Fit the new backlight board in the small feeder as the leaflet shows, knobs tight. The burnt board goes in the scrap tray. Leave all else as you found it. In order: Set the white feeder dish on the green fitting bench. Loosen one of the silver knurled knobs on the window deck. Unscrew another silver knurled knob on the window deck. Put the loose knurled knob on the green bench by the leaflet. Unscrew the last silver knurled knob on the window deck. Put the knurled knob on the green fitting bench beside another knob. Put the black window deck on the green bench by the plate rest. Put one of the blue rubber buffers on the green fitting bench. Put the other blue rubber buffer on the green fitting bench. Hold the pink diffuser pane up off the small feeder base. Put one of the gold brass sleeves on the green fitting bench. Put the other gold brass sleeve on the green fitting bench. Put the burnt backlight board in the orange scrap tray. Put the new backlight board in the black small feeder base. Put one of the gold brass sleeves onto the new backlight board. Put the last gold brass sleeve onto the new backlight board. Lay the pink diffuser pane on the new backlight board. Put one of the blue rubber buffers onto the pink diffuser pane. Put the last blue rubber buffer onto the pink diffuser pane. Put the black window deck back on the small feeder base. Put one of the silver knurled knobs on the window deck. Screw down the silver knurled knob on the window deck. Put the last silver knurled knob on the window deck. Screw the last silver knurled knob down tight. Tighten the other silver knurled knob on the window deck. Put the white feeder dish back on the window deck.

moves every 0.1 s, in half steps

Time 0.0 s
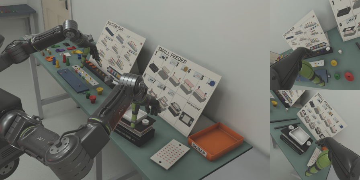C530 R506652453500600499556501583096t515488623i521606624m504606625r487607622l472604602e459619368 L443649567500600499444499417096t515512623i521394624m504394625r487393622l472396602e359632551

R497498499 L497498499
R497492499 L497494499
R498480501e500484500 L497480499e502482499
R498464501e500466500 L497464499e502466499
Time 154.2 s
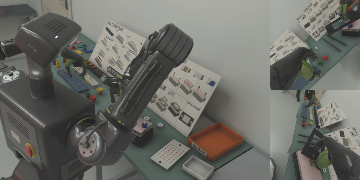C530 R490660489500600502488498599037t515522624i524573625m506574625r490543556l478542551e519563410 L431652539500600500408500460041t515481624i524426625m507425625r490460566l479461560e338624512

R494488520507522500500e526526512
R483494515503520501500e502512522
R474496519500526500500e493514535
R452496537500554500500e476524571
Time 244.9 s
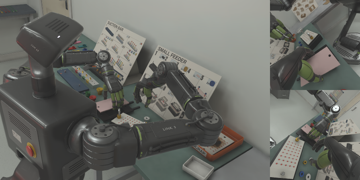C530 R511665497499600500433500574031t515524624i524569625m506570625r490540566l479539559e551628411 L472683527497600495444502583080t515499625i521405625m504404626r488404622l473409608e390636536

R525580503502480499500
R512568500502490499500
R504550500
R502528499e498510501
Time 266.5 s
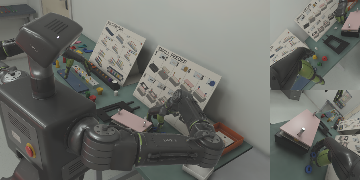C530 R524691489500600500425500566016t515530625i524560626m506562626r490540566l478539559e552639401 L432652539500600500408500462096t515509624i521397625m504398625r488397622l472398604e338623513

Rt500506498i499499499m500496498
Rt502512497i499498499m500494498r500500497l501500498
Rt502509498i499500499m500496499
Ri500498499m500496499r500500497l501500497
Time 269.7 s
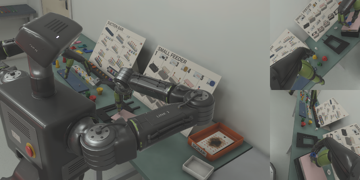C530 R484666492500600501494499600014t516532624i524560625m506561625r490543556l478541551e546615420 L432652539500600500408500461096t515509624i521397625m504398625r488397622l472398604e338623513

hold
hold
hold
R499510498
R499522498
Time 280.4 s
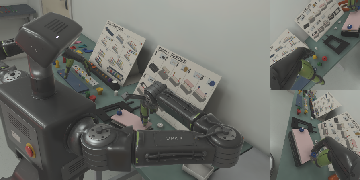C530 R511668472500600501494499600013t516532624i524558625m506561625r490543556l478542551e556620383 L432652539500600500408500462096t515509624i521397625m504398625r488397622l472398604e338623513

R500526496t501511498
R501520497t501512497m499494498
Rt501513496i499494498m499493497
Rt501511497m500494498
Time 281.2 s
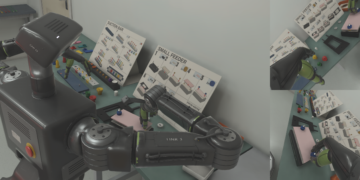C530 R511672472500600500494500600015t516532625i524560626m506562626r490543556l478542551e556622383 L432652539500600500408500462096t515509624i521397625m504398625r488397622l472398604e338623513

Rt500497500i500503500m500503500
Rt500496499i500505499m500505499
Rt500490499i500513499m500511499r500498503l500498504
Rt500493500i500510500m500507500r500499503l500499503
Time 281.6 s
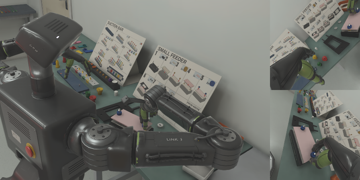C530 R511672471500600500494500600031t516525624i524569625m506571625r490542558l478541553e556622383 L432652539500600500408500462096t515509624i521397625m504398625r488397622l472398604e338623513

Ri499506500m500503500r500498506l501498506
R502494499i499500500r500499504l501500503
R501482497l500500503
R499466498500502500500r500500502l500500502
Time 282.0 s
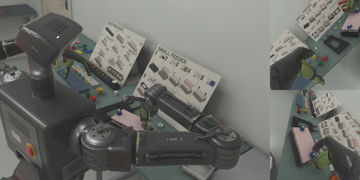C530 R511669471500600500495500600034t516522624i523571625m506572625r490541562l478540557e556621383 L432652539500600500408500462096t515509624i521397625m504398625r488397622l472398604e338623513

R492450503500504500500r500500502
R482442513500510500500r500500502
R457454536500526500500t499500500r500500502l500500501e488458580
R430474557500542500500e476454628
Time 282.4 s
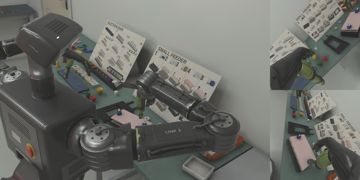C530 R507660475500600500504500600034t515522624i523571625m506572625r490541565l478540559e555615391 L432652539500600500408500462096t515509624i521397625m504398625r488397622l472398604e338623513

R415490569500552500500r500499501e456458657
R413496572500554500500l501499501
R413498572500554500500
R412498571500554500500
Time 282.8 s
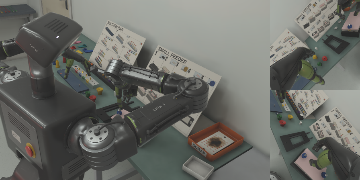C530 R486659493500600500547500588034t515522624i523571625m506572625r490540566l479539560e542607425 L432653539500600500408500461096t515509624i521397625m504398625r488397622l472398604e338623513

R411498569500554500500
R413504568500552500500e378490611
R421526563502546499500e386508589
R434552553502540499500e394526572
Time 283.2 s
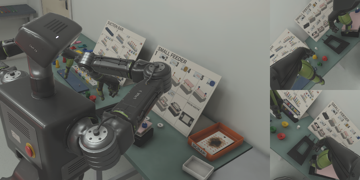C530 R468663508501600500575500566034t515522624i523571625m506572625r490540566l479539560e517606449 L431652539500600500408500461096t515509624i521397625m504398625r488397622l472398604e338623513

R456574535501528502500e427548550
R477582516501516502500e462574530
R493570504e488570515
R497548499e493548507
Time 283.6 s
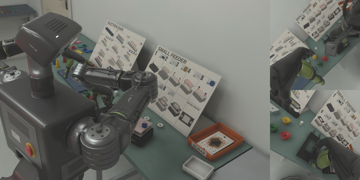C530 R464678512500600500582500557034t515522624i523571625m506571625r490540566l479539560e508619456 L432652539500600500408500462096t515509624i521397625m504398625r488397622l472398604e339623513

R499524498e498528504
Le496500498
R502496499
hold
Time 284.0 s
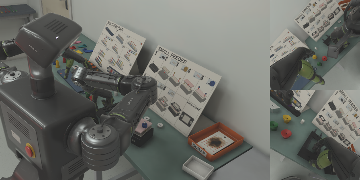C530 R464680512500600500582500557034t515522624i523571625m506571625r490540566l479539560e508624457 L432653539500600500408500462096t515509624i521397625m504398625r488397622l472398604e338624513

hold
hold
R501510497500502500500t500490500i500510500m500510500
R501522497
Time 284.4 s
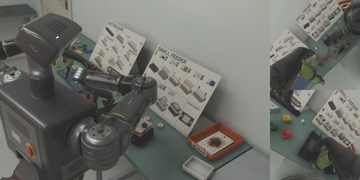C530 R464682512500600500582500557044t515518625i523577625m506577626r490540566l479539560e508624457 L432652539500600500408500462096t515509624i521397625m504398625r488397622l472398604e339623513

R499530498e494540501
R500532500e499550498
R502530499e494546499
R502524496e494536499
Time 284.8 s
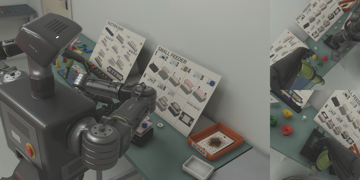C530 R464689512500600500582500557054t515512624i523581625m506581625r490540566l479539560e507633456 L432652539500600500408500462096t515509624i521397625m504398625r488397622l472398604e339623513

R501510497
hold
hold
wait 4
R501496497
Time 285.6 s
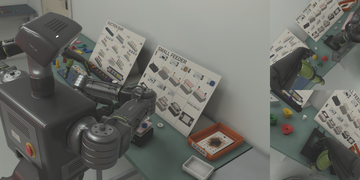C530 R464690512500600500582500557054t515512624i523581625m506581625r490540566l479539560e507635456 L432652539500600500408500462096t515509624i521397625m504398625r488397622l472398604e338623513

hold
hold
hold
Rt500512500i500488500m500488500
Rt501507499i500497500m500497499l500500499
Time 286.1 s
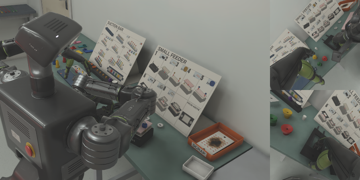C530 R464690512500600500582500557043t515518625i523575625m506575626r490540566l479539560e507635456 L432652539500600500408500462096t515509624i521397625m504398625r488397622l472398604e338623513

Rt500504500i500497500m500497500l500501500
Rt500499500i500495500m500495500
Rt500499500i500495500m500496500
Rt500499500i500499500m500495500
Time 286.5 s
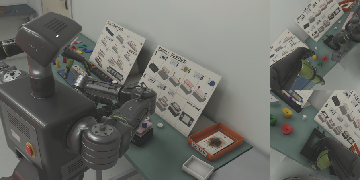C530 R464690512500600500582500557041t515517624i524573625m506572626r490540566l479540560e507635456 L432652539500600500408500462096t515509624i521397625m504398625r488397622l472398604e338623513

Rt501510499i500498500m500497499l500500499
Rt502520496i499493498m500493497r500500497l500500497
Rt502527493i499488497m500489495
Ri499488497m500488496r500500497l501500497
Ri499487497m500487496r500500497l501501498
Rr500500497l501501498
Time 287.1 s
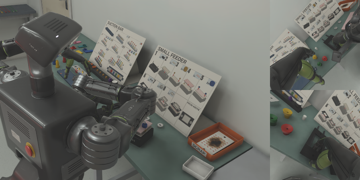C530 R464690512500600500582500557037t515521624i524572625m506572625r490540562l479540556e507635456 L432652539500600500408500462096t515509624i521397625m504398625r488397622l472398604e338623513

R501496497502500499500r500500497l500500498
R499494498503500498500
R499492498502500496500r500501497l500500498
R501490497502500496500
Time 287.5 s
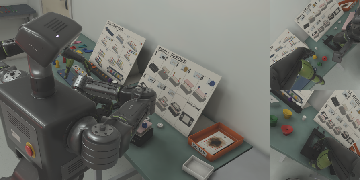C530 R464689512501600501582498557037t515521624i524572625m507572625r491540559l479540554e507634456 L432652539500600500408500462096t515509624i521397625m504398625r488397622l472398604e338623513

R501490497
Rm499486496r499501499l500501498
R501496497502500499500
hold
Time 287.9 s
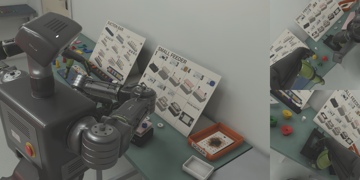C530 R464688512502600502582497557037t515521624i524572625m506572625r490541557l478541551e507634456 L432652539500600500408500462096t515509624i521397625m504398625r488397622l472398604e338623513

Rr500502499
R499490498
R499478498
R500456496
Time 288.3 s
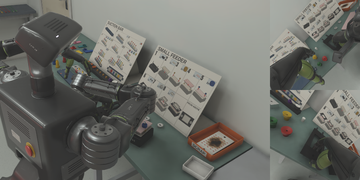C530 R464687512502600502582497557037t515521624i524572625m506572626r490543556l478541551e507633456 L432652539500600500408500462096t515509624i521397625m504398625r488397622l472398604e338623513

R501434494502498499500
R506416491501492497500e512438500
R513402487499484498500e521398489
R527402476500466500500e552394466
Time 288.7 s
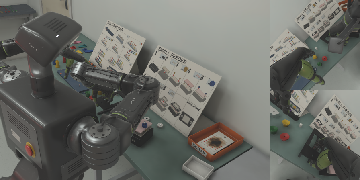C530 R465670511503600502579497562037t515521624i524572625m506572626r490543556l478541551e510620455 L432653539500600500408500462096t515509624i521397625m504398625r488397622l472398604e338623513

R546418460500442500500e589428438
R562444448500420500500e620470409
R572474441500408500500e631516389
R574492440500406500500
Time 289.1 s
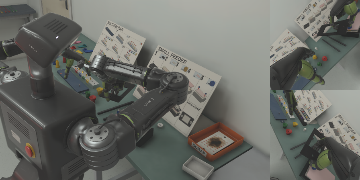C530 R477658501501600502536497593037t515521624i524572625m506572626r490543556l478541551e534612437 L432652539500600500408500462096t515509624i521397625m504398625r488397622l472398604e339623513

R570498443501408502500
R564498444501412502500
R560498449500418500500
R559498452500422500500
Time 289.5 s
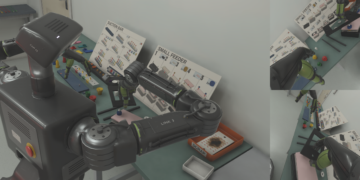C530 R491658489500600502472498596037t515521624i524572625m506572626r490543556l478541551e551620411 L432652539500600500408500462096t515509624i521397625m504398625r488397622l472398604e338623513

R559502452501424502500
R559508452501422502500
R550516460501434502500
R534524475499458503500
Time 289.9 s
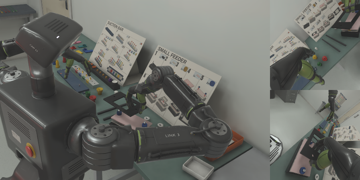C530 R503660480499600502427498568037t515521624i524572625m506572626r490543556l478541551e554627398 L432652539500600500408500461096t515509624i521397625m504398625r488397622l472398604e338623513

R517522485498478501500
hold
R501500497
hold
